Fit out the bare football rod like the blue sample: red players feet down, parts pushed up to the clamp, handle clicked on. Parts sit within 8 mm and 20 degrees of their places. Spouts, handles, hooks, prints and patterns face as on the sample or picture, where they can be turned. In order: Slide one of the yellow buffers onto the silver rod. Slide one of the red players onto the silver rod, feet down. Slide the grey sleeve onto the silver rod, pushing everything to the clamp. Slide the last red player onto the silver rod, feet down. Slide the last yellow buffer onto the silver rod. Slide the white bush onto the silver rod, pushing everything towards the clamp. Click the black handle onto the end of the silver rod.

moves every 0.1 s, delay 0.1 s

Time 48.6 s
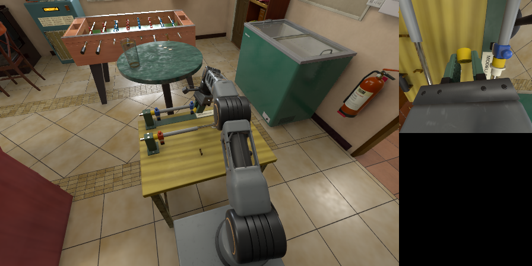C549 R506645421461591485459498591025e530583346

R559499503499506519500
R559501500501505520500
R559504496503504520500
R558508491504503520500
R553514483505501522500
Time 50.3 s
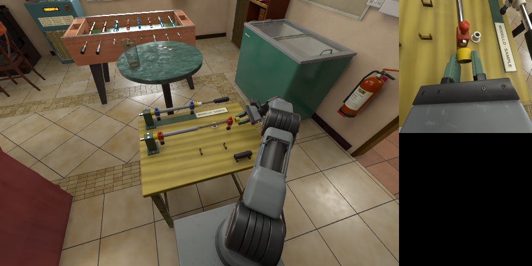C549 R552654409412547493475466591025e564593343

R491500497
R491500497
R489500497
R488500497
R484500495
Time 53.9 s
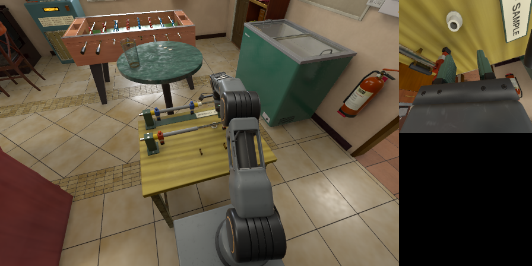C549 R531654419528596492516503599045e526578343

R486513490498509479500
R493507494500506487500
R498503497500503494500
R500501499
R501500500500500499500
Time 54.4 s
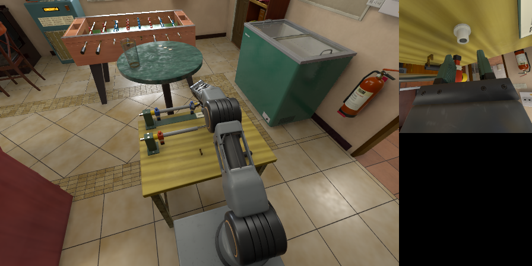C549 R526658416548587487526500597045e519584345

hold
hold
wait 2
R500508500
R500516500
R500520500
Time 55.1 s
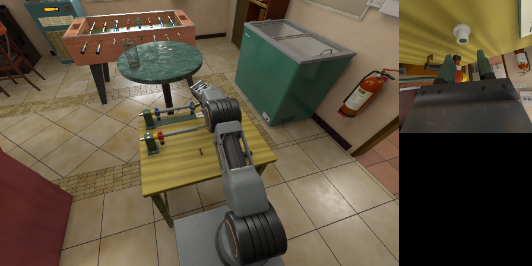C549 R527660416549586487526500597045e518586345

R500520500500500500460
R500515500500500500460
R500510500500500500460
R500504500500500501460
R500501500500500501466
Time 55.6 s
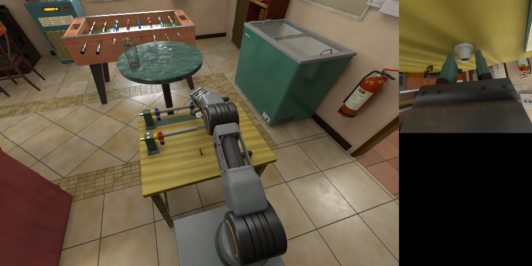C549 R527668415548586487526500597029e518589347

hold
hold
hold
hold
R500494500500499501500
R501489501500497503500
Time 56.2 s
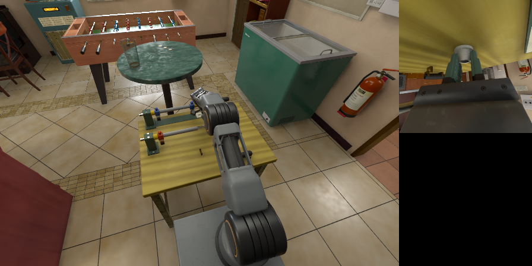C549 R527667415547587487525501597022e518588346

R507484504499493511500
R513482507499489519500
R521479509500487525500
R527478509501486528500
R530481507502486529500
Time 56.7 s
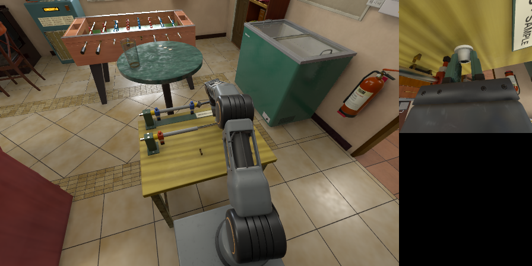C549 R535657419515599494504506600022e531577343

R530485504503486530500
R528491500502487531500
R525495496502488531500
R520498492503489531500
R516500489504489531500
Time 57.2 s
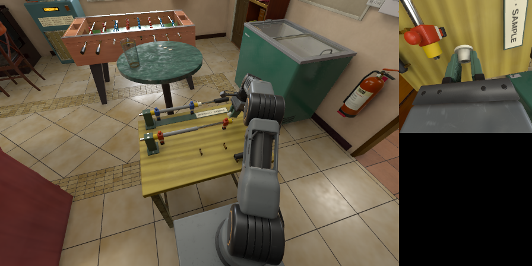C549 R549652418460592497480495598022e550579342

R512502487504490531500
R509503486505491531500
R505503485505493530500
R502502487505494527500
R499501491505495520500
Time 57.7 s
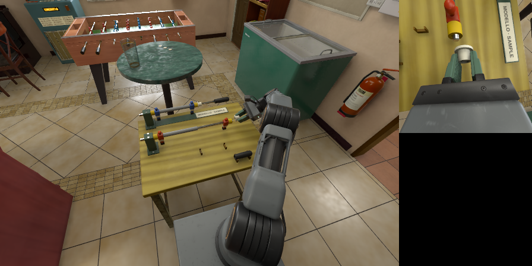C549 R554653411418557495474472593022e563591343

R498500494504496513500
R498500497502498506500
R499500499
hold
hold
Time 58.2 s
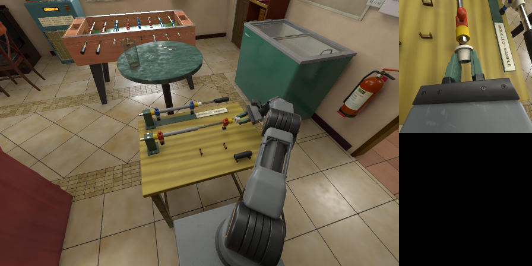C549 R553653409412547494475465590022e565593343

hold
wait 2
R496500499
R493500498
R490500498
R490501497
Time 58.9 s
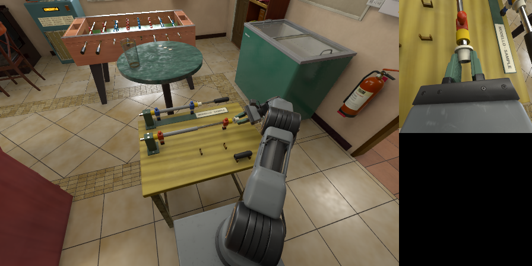C549 R550653409412547494475465590022e564591343

R489500496
R487500496
R482500495
R474500493
R470500491
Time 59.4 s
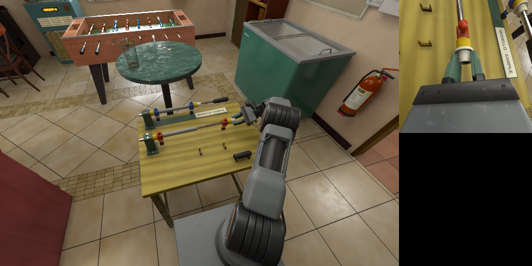C549 R544653407412547495476465591022e560586342

R472500492499498501500
R479500494
R486500496
hold
hold
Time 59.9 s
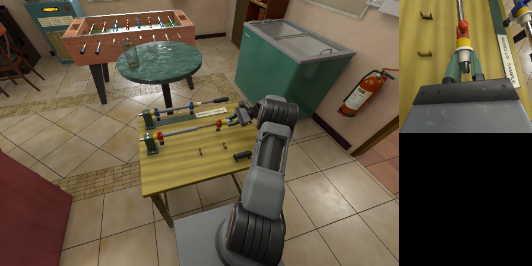C549 R538653405412547494475466590022e557583342

R492500498
R493500498
R493501498500500500510
R493501498500500500505
hold
hold
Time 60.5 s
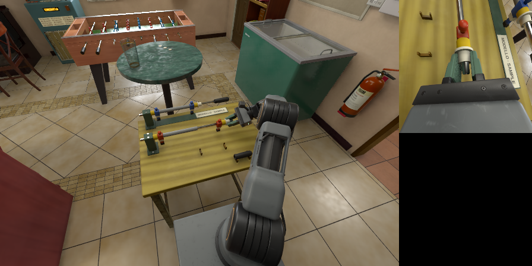C549 R538653405412547494475465590022e558583341

hold
hold
R493500499
R490500499501501497497
R486499497503503491508
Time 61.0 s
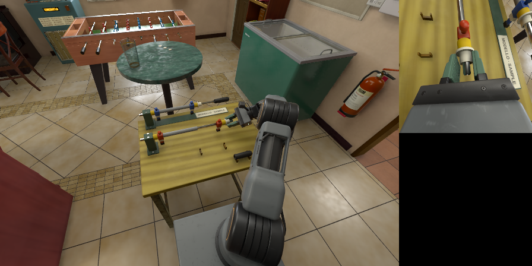C549 R538653405413549495475465591028e557581341

R482499496505505484500
R479499495505507480500
R473499493504506482500
R466499491503503487500
R460500490502501494500
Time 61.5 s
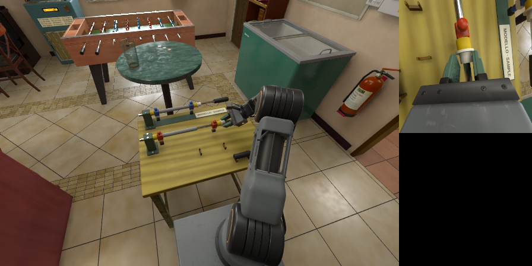C549 R531652402431572509476466591028e548564333

R457501490
R460502490
R465502492
R470501493
R474502494
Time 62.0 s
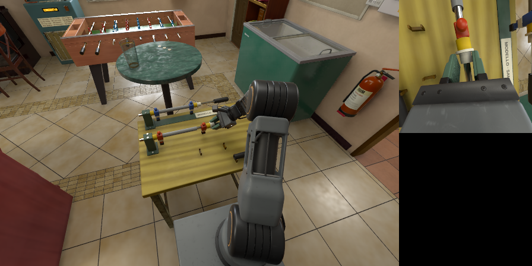C549 R518652399433573510476465591028e541560330

R476502495
R479501496
hold
hold
R494501500500498501510
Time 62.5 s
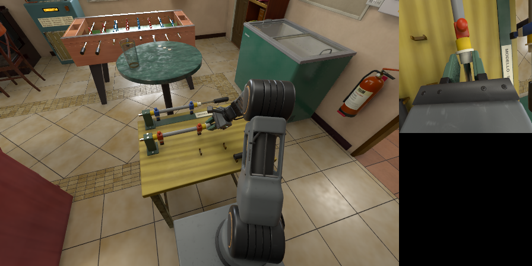C549 R514652398433573510476465591028e539559329

R498501501500498501509
R499501502
R499501501500499500500
hold
R502500500
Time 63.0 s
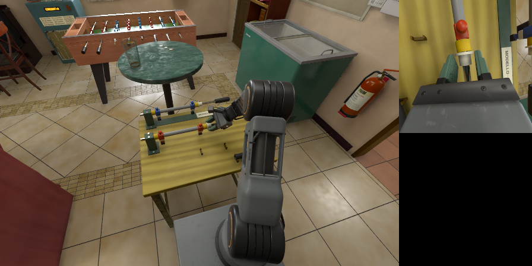C549 R515652398432573509475465590037e541560330

R502500501
hold
hold
hold
R499500500
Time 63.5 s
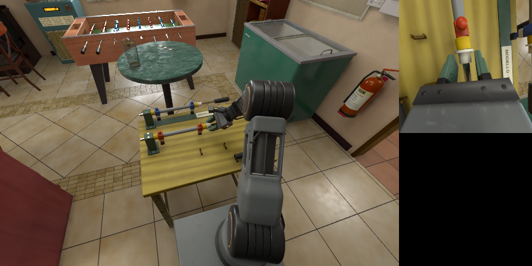C549 R515652398432573509475465590037e541560330

R500499500
R504494499
R510489498500500500513
R518484494499501503500
R526482488497502506500
R534487477492502511500
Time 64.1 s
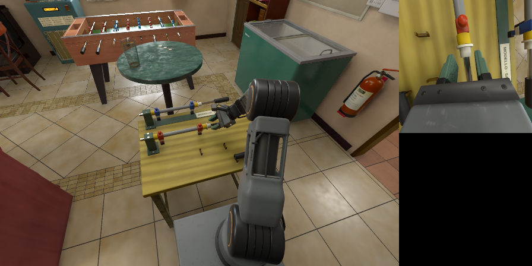C549 R521647396430571509477466591038e545557327

R538496466488500515500
R537507459484497517500
R535515455481494517500
R533518455481493516500
R532518457482494515500
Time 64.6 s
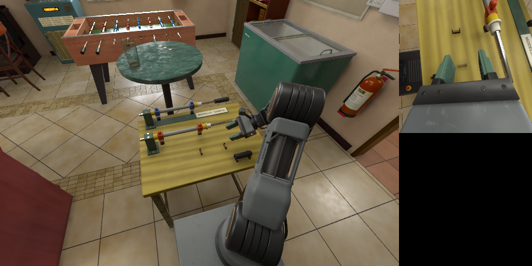C549 R540649376413548490480485597050e560564328

R525514466486494511500
R517510476490495508500
R509505488494497504500
R503502496
hold
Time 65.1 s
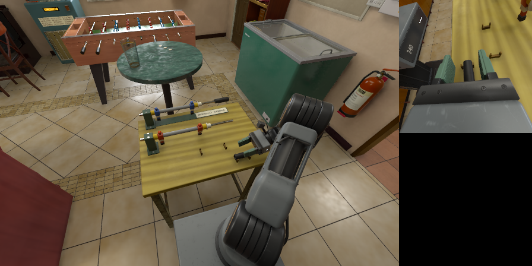C549 R550654362408531475474500597050e568572330

R499501500500499500500
hold
R500500500
hold
hold
R500508500
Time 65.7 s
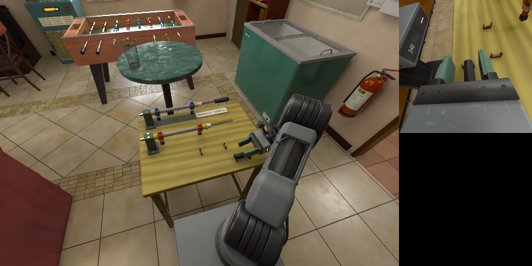C549 R550654362408531475473500596050e568572330

R500516500
R500520500
R500520499500500500460
R500516500500500500460
R500510500500500500460
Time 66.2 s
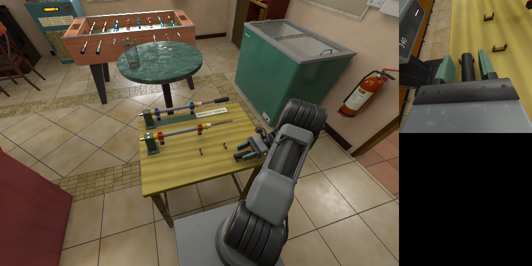C549 R550663362408530474473500596048e570579334

R500505500500500499460
R500501500500500499462
hold
hold
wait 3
R500492500
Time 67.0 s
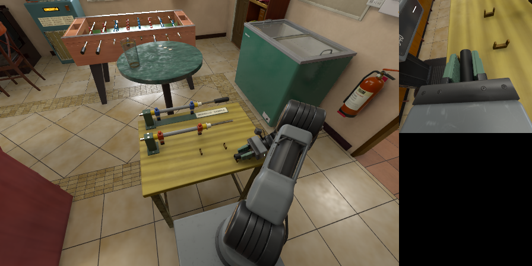C549 R550664362408531474473500596027e570579334

R500485500
R501486503501500500500
R503490509503499500500
R508492523506498500500
R512492538510498501500
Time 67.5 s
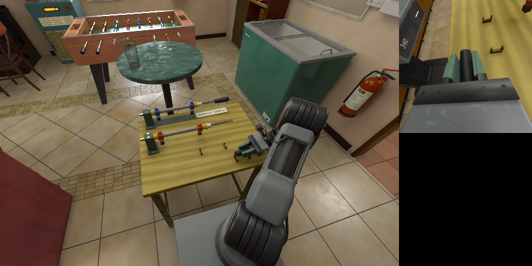C549 R551658365409532475472497596027e569577333

R515491551514499504500
R514488559517500507500
R508486563520501508500
R501485561521502508500
R495486549518502506500
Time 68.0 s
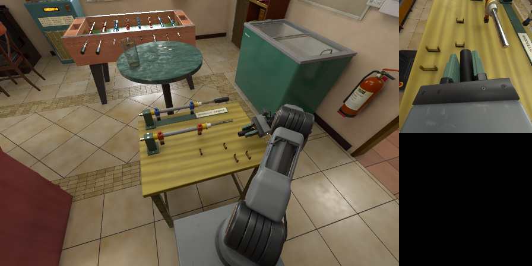C549 R558652395406530483473466590027e569595341

R493490534514502505500
R495495519
hold
R499500501
R499500500501500500500
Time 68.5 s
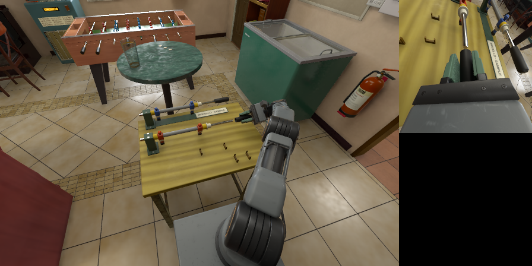C549 R556649408404527489477451584027e568602343

hold
hold
hold
R497500499
R493500498500500501500
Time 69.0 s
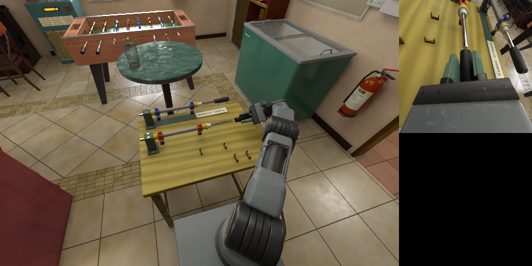C549 R555649407404527489477450583027e568601343

R491500497
R490499497
R489499496
R488500496
R486500496
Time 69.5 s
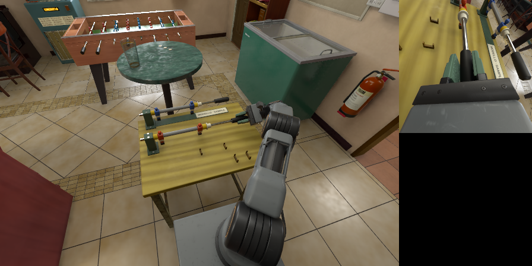C549 R549649406404526490477450583027e565596343

R484500495
R484500496
R487500496
R488500496
R489499496
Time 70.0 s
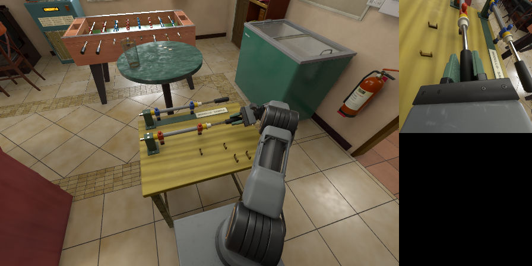C549 R542649404404527490477450583027e562590343

R487499495
R484499494
R484499494
R484499494
hold
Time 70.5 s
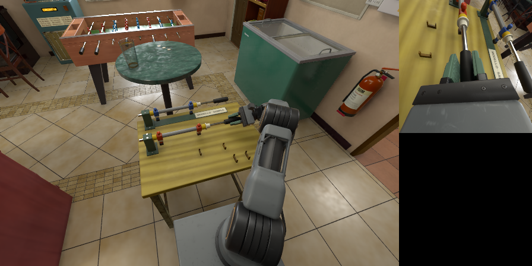C549 R540649403404528491477449583027e560588342

hold
R483500494
R482500494
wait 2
R487500496
R493500497
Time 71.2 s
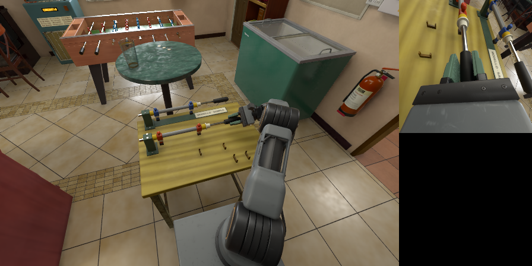C549 R540649403404528491477449583027e561588342

R498500499
R502500500
R503500500
R503500500
R503500500499499501500
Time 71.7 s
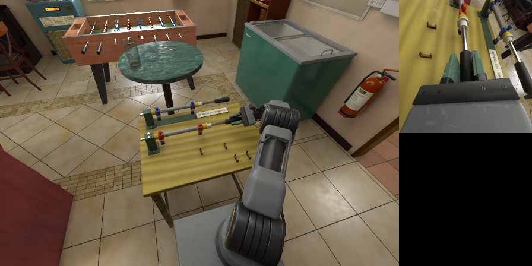C549 R542649404404527491478450583027e562589343

R503500500
R504500500499499501521
hold
hold
hold
R504500500
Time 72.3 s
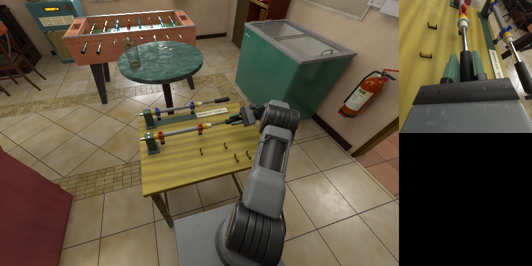C549 R542649404404527490477450584031e563590343

R500500500
R497500500
hold
R500499501
R508497501
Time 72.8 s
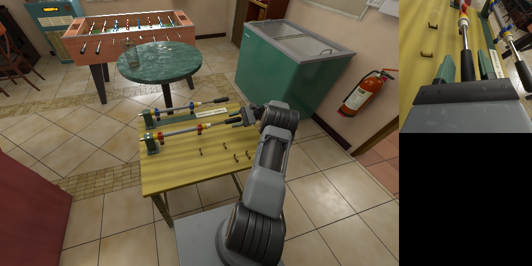C549 R542649404404526490477450584048e562590343

R515496502
R518494501500501499500
R517491498500502497500
R521482492501505492500
R525475487501507488500
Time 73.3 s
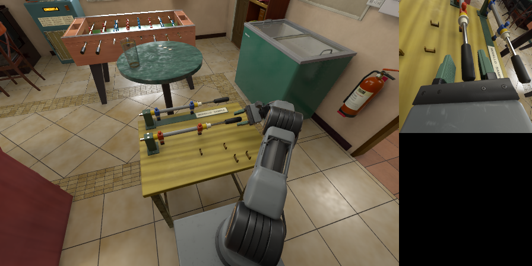C549 R551645403405530492478451584048e566586340

R523474486503506490500
R518478488504503494500
R509487493502501497500
R503495497
hold
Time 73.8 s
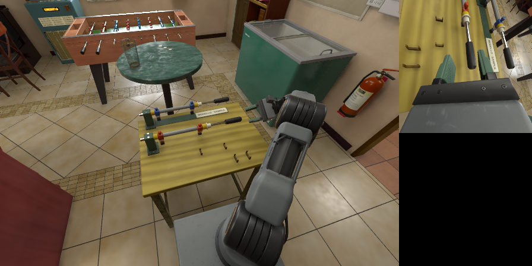C549 R560634398409542501478450584048e567574333

hold
hold
hold
hold
hold
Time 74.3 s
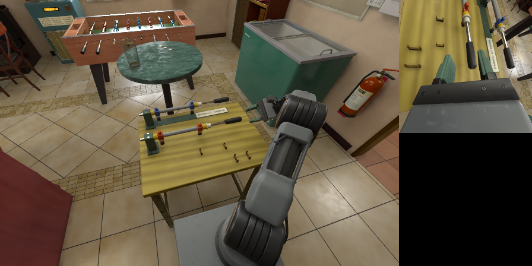C549 R560634398409542501478450584048e567574332

hold
hold
hold
hold
hold
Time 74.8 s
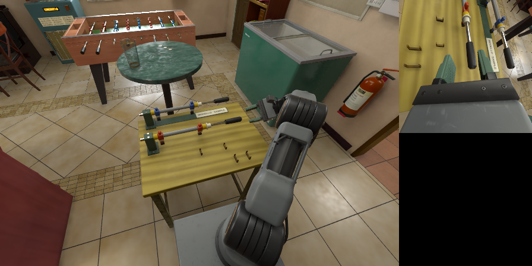C549 R560634398409542501478450584048e567574332

done
